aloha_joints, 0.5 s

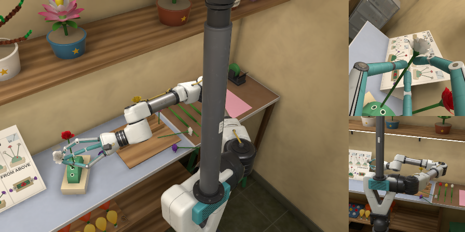R joints 94 35 -83 124 -139 29 -60, 497 221 244, 38 90 -23, 90 -29 33, 15, tips 0 -5 197, 15 10 199, -15 10 200. Torso joints 256. Base. Camera -251 414 1152, 51 -50 -70, -66 -75 5
[1.633, 0.608, -1.452, 2.166, -2.418, 0.503, -1.042, 0.09, 0.000, -0.005, 0.197, 0.015, 0.010, 0.199, -0.015, 0.010, 0.200, 0.256, 0.000, 0.000, 0.000]

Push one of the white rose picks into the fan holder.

[1.578, 0.615, -1.468, 2.146, -2.529, 0.411, -1.109, 0.07, 0.000, -0.001, 0.196, 0.015, 0.009, 0.200, -0.015, 0.008, 0.199, 0.256, 0.000, 0.000, 0.000]
